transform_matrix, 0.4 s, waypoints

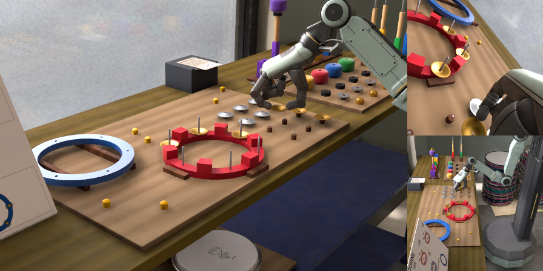R 522 41 836, 0 0 -100, 84 54 0, 19, tips 22 29 129, 23 82 131, 8 53 79, -13 49 71. Camera -97 1175 1320, 55 -74 -40, -80 -60 1
matrix: -0.543 0.840 0.000 0.522 0.840 0.543 0.000 0.041 0.000 0.000 -1.000 0.836; gripper: 0.019; thumb: 0.022 0.029 0.129; index: 0.023 0.082 0.131; middle: 0.008 0.053 0.079; ring: -0.013 0.049 0.071

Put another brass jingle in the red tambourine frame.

matrix: -0.625 0.781 -0.005 0.532 0.781 0.625 0.000 0.136 0.003 -0.004 -1.000 0.853; gripper: 0.004; thumb: 0.022 0.032 0.128; index: 0.023 0.078 0.129; ring: -0.013 0.050 0.070
